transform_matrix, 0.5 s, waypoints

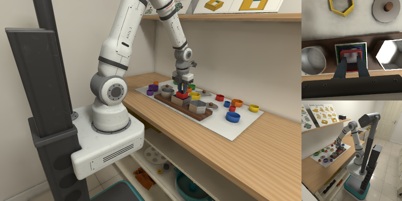R 501 -12 92, 17 0 -99, 2 -100 0, 24. Base. Camera -187 -531 433, 59 68 -43, 77 -64 4
matrix: 0.985 0.015 0.172 0.501 0.015 -1.000 0.005 -0.012 0.172 -0.002 -0.985 0.092; gripper: 0.024
base: 0.000 0.000 0.000

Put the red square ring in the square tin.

matrix: 0.985 0.024 0.172 0.501 0.023 -1.000 0.006 -0.012 0.172 -0.002 -0.985 0.058; gripper: 0.027
